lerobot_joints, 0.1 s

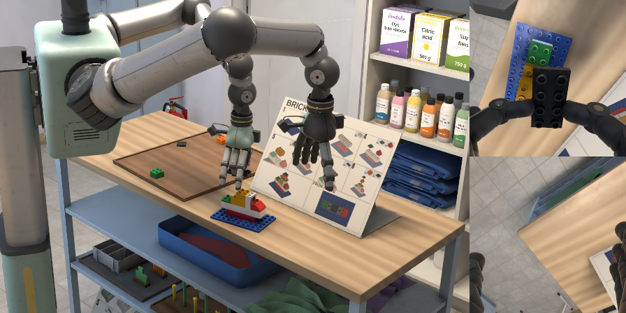R joints 132 40 -134 98 -71 29 51, 550 -303 1143, 0 0 -100, 0 100 0, 126, tips 0 -75 145, 23 74 147, 0 74 147, -23 74 147. L joints 103 17 -114 105 -68 7 49, 476 54 989, -1 0 -100, 61 79 -1, 25, tips 0 23 129, 23 -78 145, 0 -20 130, -23 -78 145. Torso joints 823. Base. Camera -65 -1720 1835, 26 88 -39, 96 -28 1
{"right_j1.pos": 132.2, "right_j2.pos": 39.6, "right_j3.pos": -134.3, "right_j4.pos": 98.3, "right_j5.pos": -71.0, "right_j6.pos": 28.7, "right_j7.pos": 51.1, "right_grip.pos": 100, "right_thumb_x.pos": 0.0, "right_thumb_y.pos": -75.3, "right_thumb_z.pos": 145.1, "right_index_x.pos": 23.0, "right_index_y.pos": 73.6, "right_index_z.pos": 146.7, "right_middle_x.pos": 0.0, "right_middle_y.pos": 73.6, "right_middle_z.pos": 146.7, "right_ring_x.pos": -23.0, "right_ring_y.pos": 73.6, "right_ring_z.pos": 146.7, "left_j1.pos": 103.0, "left_j2.pos": 17.4, "left_j3.pos": -113.6, "left_j4.pos": 105.0, "left_j5.pos": -67.7, "left_j6.pos": 7.4, "left_j7.pos": 48.8, "left_grip.pos": 20, "left_thumb_x.pos": 0.0, "left_thumb_y.pos": 22.5, "left_thumb_z.pos": 129.3, "left_index_x.pos": 23.0, "left_index_y.pos": -78.4, "left_index_z.pos": 144.6, "left_middle_x.pos": 0.0, "left_middle_y.pos": -20.0, "left_middle_z.pos": 130.3, "left_ring_x.pos": -23.0, "left_ring_y.pos": -77.8, "left_ring_z.pos": 145.0, "t1.pos": 822.7, "forward.pos": 0.0, "left.pos": 0.0, "turn_left.pos": 0.0}

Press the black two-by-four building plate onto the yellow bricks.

{"right_j1.pos": 132.2, "right_j2.pos": 39.5, "right_j3.pos": -134.3, "right_j4.pos": 98.3, "right_j5.pos": -71.1, "right_j6.pos": 28.7, "right_j7.pos": 51.1, "right_grip.pos": 100, "right_thumb_x.pos": 0.0, "right_thumb_y.pos": -75.3, "right_thumb_z.pos": 145.1, "right_index_x.pos": 23.0, "right_index_y.pos": 73.6, "right_index_z.pos": 146.8, "right_middle_x.pos": 0.0, "right_middle_y.pos": 73.6, "right_middle_z.pos": 146.8, "right_ring_x.pos": -23.0, "right_ring_y.pos": 73.6, "right_ring_z.pos": 146.8, "left_j1.pos": 101.9, "left_j2.pos": 12.4, "left_j3.pos": -114.5, "left_j4.pos": 100.9, "left_j5.pos": -66.4, "left_j6.pos": 7.8, "left_j7.pos": 41.5, "left_grip.pos": 8, "left_thumb_x.pos": 0.0, "left_thumb_y.pos": 11.8, "left_thumb_z.pos": 124.0, "left_index_x.pos": 23.0, "left_index_y.pos": -78.0, "left_index_z.pos": 144.7, "left_middle_x.pos": 0.0, "left_middle_y.pos": -4.0, "left_middle_z.pos": 122.6, "left_ring_x.pos": -23.0, "left_ring_y.pos": -78.3, "left_ring_z.pos": 145.1, "t1.pos": 822.2, "forward.pos": 0.0, "left.pos": 0.0, "turn_left.pos": 0.0}
